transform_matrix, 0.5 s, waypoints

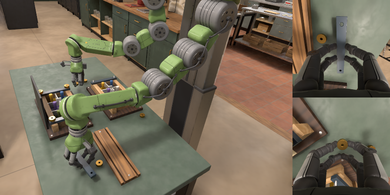R 437 -388 44, 0 0 -100, -51 -86 0, 19, tips 18 -14 146, 18 21 146, -18 5 143, -18 -6 143. L 622 170 45, 1 0 -100, 99 16 1, 16, tips 19 15 146, 18 -17 146, -18 -17 146, -18 15 145. Base. Camera 761 706 697, -51 -66 -55, -82 56 9
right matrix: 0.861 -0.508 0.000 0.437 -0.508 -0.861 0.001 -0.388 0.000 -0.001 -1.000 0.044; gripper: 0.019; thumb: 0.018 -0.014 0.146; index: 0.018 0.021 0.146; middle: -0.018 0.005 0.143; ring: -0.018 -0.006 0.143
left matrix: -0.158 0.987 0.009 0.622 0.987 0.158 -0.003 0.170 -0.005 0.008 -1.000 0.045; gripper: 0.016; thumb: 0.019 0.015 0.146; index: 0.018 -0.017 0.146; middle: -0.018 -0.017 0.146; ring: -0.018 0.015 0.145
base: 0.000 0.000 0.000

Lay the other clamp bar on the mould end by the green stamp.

right matrix: 0.862 -0.508 0.000 0.435 -0.508 -0.862 0.000 -0.389 0.000 0.000 -1.000 0.074; gripper: 0.004; thumb: 0.018 -0.004 0.142; index: 0.018 0.005 0.141; middle: -0.018 0.001 0.141; ring: -0.018 -0.002 0.141
left matrix: 0.395 0.919 0.007 0.518 0.919 -0.395 0.001 0.089 0.003 0.006 -1.000 0.086; gripper: 0.001; thumb: 0.019 -0.007 0.135; index: 0.018 0.015 0.129; middle: -0.018 0.012 0.131; ring: -0.018 -0.014 0.130
